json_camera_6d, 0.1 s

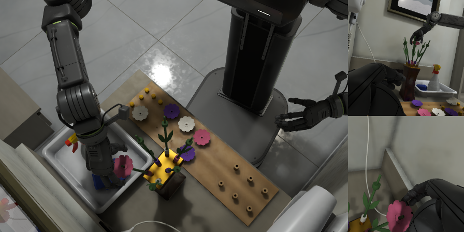R -121 114 856, 35 26 90, -8 96 -25, 65, tips 13 0 105, 20 78 106, 5 79 106, -8 33 56, -18 33 50. L 317 -19 1055, -79 -10 60, 55 -56 62, 81, tips 13 11 103, 17 -89 104, 3 -90 106, -11 -90 102, -24 -88 86. Base. Camera 1912, -6 -38 -92
{"right": {"position": [-0.121, 0.114, 0.856], "rotation": [0.932, -0.012, -0.361, -0.085, 0.965, -0.250], "gripper": 0.065, "thumb": [0.013, 0.000, 0.105], "index": [0.020, 0.078, 0.106], "middle": [0.005, 0.079, 0.106], "ring": [-0.008, 0.033, 0.056], "little": [-0.018, 0.033, 0.050]}, "left": {"position": [0.317, -0.019, 1.055], "rotation": [-0.271, -0.825, -0.496, 0.550, -0.555, 0.624], "gripper": 0.081, "thumb": [0.013, 0.011, 0.103], "index": [0.017, -0.089, 0.104], "middle": [0.003, -0.090, 0.106], "ring": [-0.011, -0.090, 0.102], "little": [-0.024, -0.088, 0.086]}, "base": [0.000, 0.000, 0.000]}

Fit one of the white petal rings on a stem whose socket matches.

{"right": {"position": [-0.123, 0.113, 0.850], "rotation": [0.932, -0.011, -0.361, -0.085, 0.965, -0.249], "gripper": 0.066, "thumb": [0.013, 0.001, 0.105], "index": [0.019, 0.079, 0.106], "middle": [0.005, 0.079, 0.106], "ring": [-0.008, 0.034, 0.056], "little": [-0.018, 0.033, 0.051]}, "left": {"position": [0.317, -0.019, 1.055], "rotation": [-0.270, -0.825, -0.496, 0.550, -0.555, 0.624], "gripper": 0.081, "thumb": [0.013, 0.011, 0.103], "index": [0.017, -0.089, 0.104], "middle": [0.003, -0.090, 0.106], "ring": [-0.011, -0.090, 0.103], "little": [-0.024, -0.088, 0.086]}, "base": [0.000, 0.000, 0.000]}
